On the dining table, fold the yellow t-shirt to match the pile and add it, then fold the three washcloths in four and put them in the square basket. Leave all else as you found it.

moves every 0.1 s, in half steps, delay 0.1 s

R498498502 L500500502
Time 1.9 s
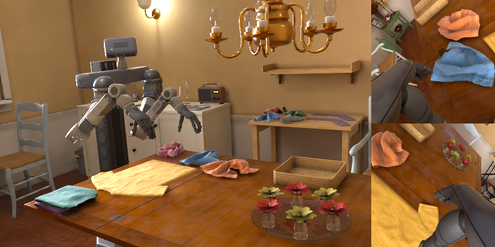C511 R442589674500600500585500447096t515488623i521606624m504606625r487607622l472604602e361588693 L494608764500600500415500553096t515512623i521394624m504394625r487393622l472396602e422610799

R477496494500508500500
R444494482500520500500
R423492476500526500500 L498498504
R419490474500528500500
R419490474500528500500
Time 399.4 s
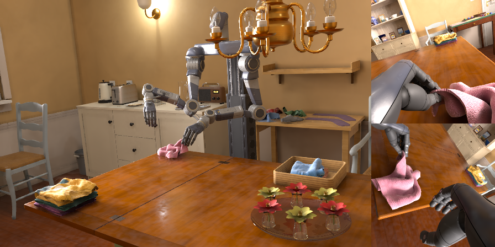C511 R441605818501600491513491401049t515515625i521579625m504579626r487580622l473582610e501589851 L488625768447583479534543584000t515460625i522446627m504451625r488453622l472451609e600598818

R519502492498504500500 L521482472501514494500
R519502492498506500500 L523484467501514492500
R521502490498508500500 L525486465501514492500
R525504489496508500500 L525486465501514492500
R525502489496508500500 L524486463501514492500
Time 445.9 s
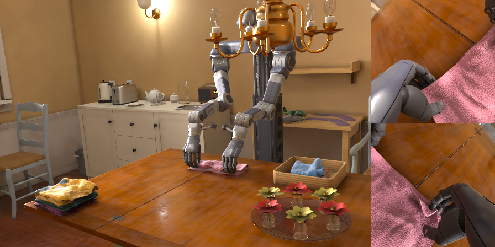C511 R502639708509599513461515409032t515525624i521573625m504571625r487569622l472571610e548575791 L543639679509599513571485569027t515474625i521432625m504432625r488432622l472430609e600585754

R500498496m500508501 L498498498t500504500i500496500m500496500r500496500l501496500
R498498498t500495500i499502500m500508501r500505500l500505500 L496498498t500504500m500497500r500497500
R498500500i499502500m500504500r500503500 L496498498t500504500i500496500m500496500r500496500l500496500
R498498498t500495500i500502501m500499500r500504500l500504500 Lt500504500m500497500
R500498498m500496500 L498498500t500504500i500496500m500496500r500496500l500496500
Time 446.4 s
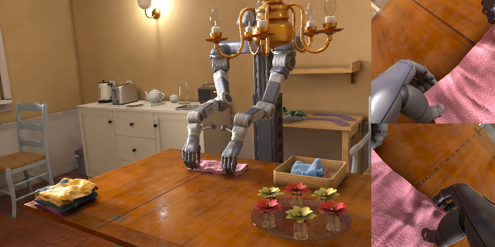C511 R502639707509599513461515409044t515520624i520576625m504581625r487575622l472577610e547574790 L542639677509599513571485569038t515479624i521427625m504427625r488426622l473424609e599584753

R500498498 L496498498m500497500
R500498498i501500500 L496498498
R498496496t500497500i501502500m500502500r500503500l500503500 L498496498t500503500i500497500m500497500r500497500l500497500
R498486496 L498486496t500503500m500497500
R496474496i500502500 L495476494
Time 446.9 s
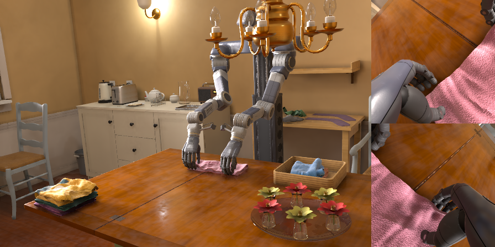C511 R501638705509599513461515409048t515516624i521578625m504578625r487579622l472580610e546573789 L541638677509599513571485569047t515484624i521422625m504422625r488422622l473420609e598583752

R496470496 L495470494
R496470498500498500500 L498470496500502500500t501504500i500496500m500497500r500496500l500496500
R491468513498492500500e508496497 L502470504498510502500t501512500i500488500m500489500r500488500l500492500
R487464532494484503500 L507468511496518502500t500517500i500483500m500483500r500483500l500487497
R486464542492480503500 L510470517496524504500
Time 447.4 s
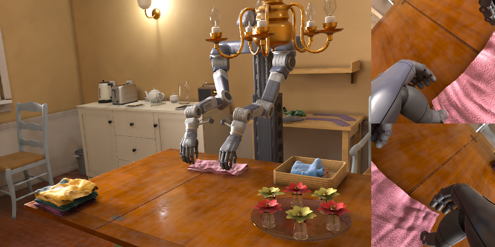C511 R499630706508599512464514408050t515514624i521579625m504580625r487580622l472582610e546571788 L540631676509599511574486565064t515492625i521413625m504414625r488413622l472412609e597582751

R486464542494480503500 L508470517496524504500l500493497
R486466540494480503500 L508470515496524504500
R484466538494480503500 L507472513498524504500
R484468540494480503500 L509472513498524504500
R484466540494480501500 L510470515496524504500
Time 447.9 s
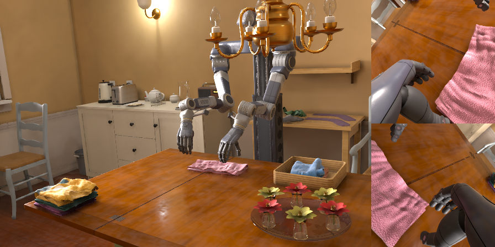C511 R494621716503600506483507402050t515514624i521579625m504580625r487580622l472582610e549577793 L542623679507600506588491547085t515503624i521404625m504403625r488403622l473404607e600584752

R484466540494480501500 L510470515496524502500
R484464540494480503500 L510470515496522502500
R484466540494480503500 L507470513496522504500
R486468536496482502500 L507474513498522504500
R490480523498490500500 L505482508498514502500
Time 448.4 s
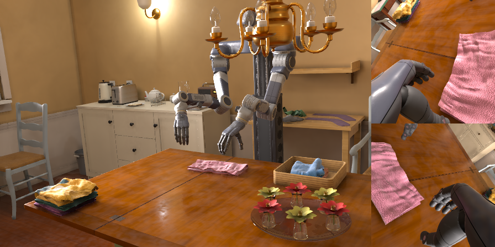C511 R490612727500600500502500400050t515514624i521579625m504580625r487580622l472582610e547579795 L544615683504600501596496526085t515503624i521404625m504403625r488403622l473404607e601585751

R499492508498496500500
hold
L502500502
hold
hold
L497500508500506502500
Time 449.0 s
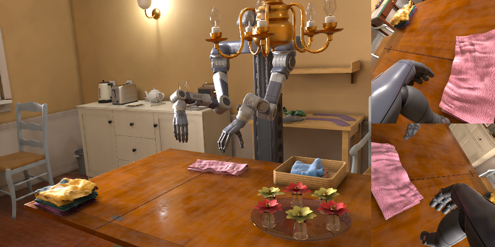C511 R489610728500600499505499400050t515514624i521579625m504580625r487580622l472582610e545579796 L545614683504600501597496522085t515503624i521404625m504403625r488403622l473404607e602585751

R500500502 L493500513500512502500
L490502515500514502500
L488502517500518502500
L488506521500520502500
L488508521500520502500
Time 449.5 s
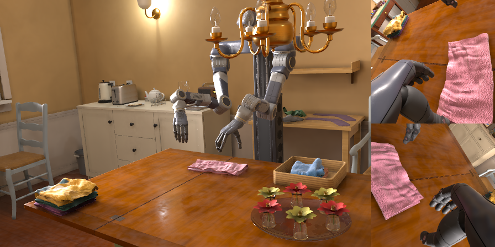C511 R489610728500600499505499400050t515514624i521579625m504580625r487580622l472582610e545579796 L542615686502600500600498509085t515503624i521404625m504403625r488403622l473404607e601584750

L484512524500522504500
L484512522500524504500
L484514524500526504500
L482516524500526504500
L482518524500524502500
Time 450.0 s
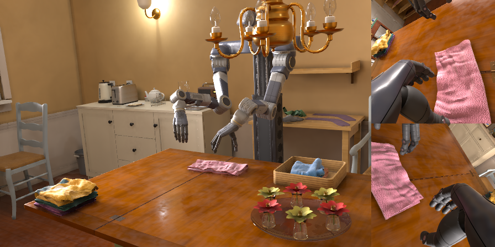C511 R489610728500600499505499400050t515514624i521579625m504580625r487580622l472582610e545579796 L537618692499600501599501487085t515503624i521404625m504403625r488403622l473404607e601584750

L482518524500522502500
L482520524500522502500
L482524524500522502500
L482526524500520500500
L482528522498518500500
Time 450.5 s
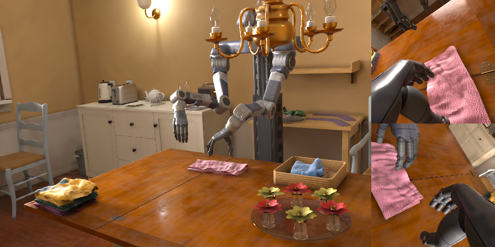C511 R489610728500600499505499400050t515514624i521579625m504580625r487580622l472582610e545579796 L532625698498600501594502466085t515503624i521404625m504403625r488403622l473404607e599582748

L484528522500518502500
L488526519500516502500
L490522515500514500500
L491520513500512500500
L495518509
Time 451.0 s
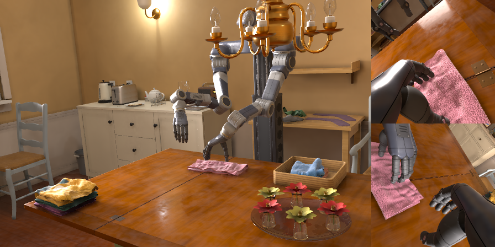C511 R489610728500600499505499400050t515514624i521579625m504580625r487580622l472582610e545579796 L528632703498600502587503451085t515503624i521404625m504403625r488403622l473404607e597580747

L498518504
L500518502
L502518502
L502516502
L502516502
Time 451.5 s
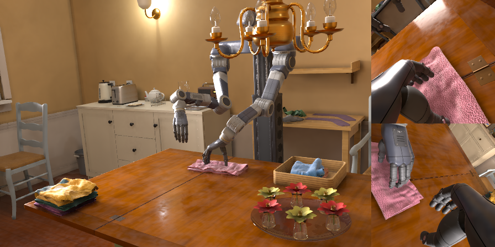C511 R489610728500600499505499400050t515514624i521579625m504580625r487580622l472582610e545579796 L527638704498600502587503450085t515503624i521404625m504403625r488403622l473404607e596579746

L502516500
L502516502
L502512502
hold
Lt500496500i500503500m500501500r500506500l500503501
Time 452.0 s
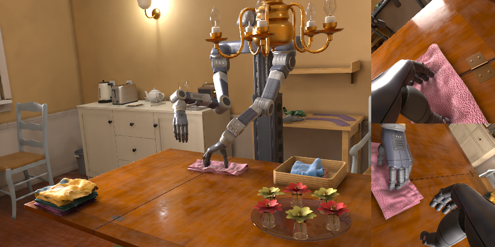C511 R489610729500600499505499400050t515514624i521579625m504580625r487580622l472582610e545579796 L527641703498600501587503450085t515503624i521404625m504403625r488403622l473404607e596578745

L502508504t500489501i500507501m500503500
Lt500481501i500510501m500506500r500506500l500503501
Lt500483501r500504500l499500500
Lt500483500i500508500m500505500r500503500l499500500
Lt500491500m500504500r500504500l499501500
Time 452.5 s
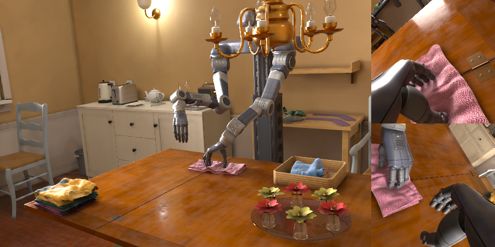C511 R489610728500600499505499400050t515514624i521579625m504580625r487580622l472582610e545579796 L527641703498600501587502450068t515493625i521411626m504408625r488410622l473411609e596578745

Lt501495500i500503500
Lt501502500i500499500m500500501r500499500l499497499
Lt500507500i500496500m500498501r500496500l500494498
Lt500508499i500495499r500495500l500493498
Lt500509500i500495500m500497500l499493498
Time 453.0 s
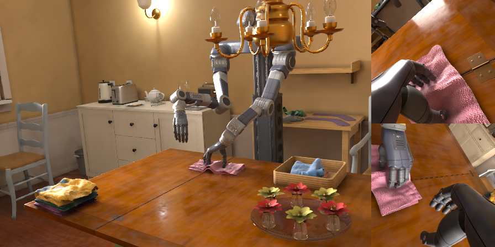C511 R489610728500600499505499400050t515514624i521579625m504580625r487580622l472582610e545579796 L527641703498600501587503450065t515491625i521412626m504410626r488410622l473413610e596578745

Lt501509499i500496499
Lt501508500i500497500
Lt501507499
Lt501497500i500502500m500501500r500506500l500505501
Lt501487501i500507501m500503500
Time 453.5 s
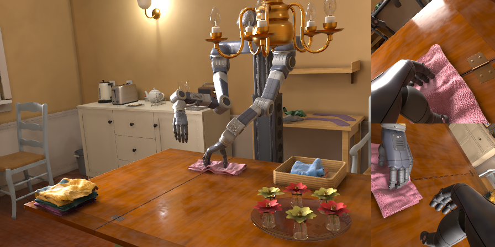C511 R489610728500600499505499400050t515514624i521579625m504580625r487580622l472582610e545579796 L527641703497600501587503450076t514499624i521408625m504408625r488408622l472407608e596578745

Lt501476499i499513500m500506499l500504501
Lt502472498i499514500m500507499
Lt502472496i500515499m500509500r500503500l499500499
Lt502484497i500512499m500510500r500509500l499506499
Lt500495499m500510500r500512500l499508498
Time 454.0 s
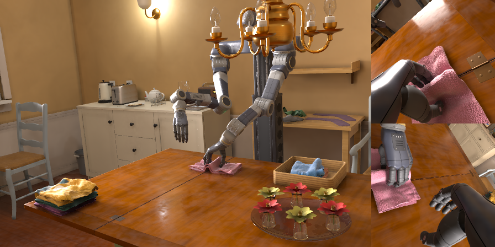C511 R489610728500600499505499400050t515514624i521579625m504580625r487580622l472582610e545579796 L527641703497600501587503450035t516470622i521423625m504417625r488416622l473417611e596578745

Lt500502501i500506499m500508500r500512500l500510498
Lt499505502r500509500l500506499
Lt499505501i500502500m500503500r500506500l500505500
Lt499505502m500502501r500504500
Lt500506502l500502500
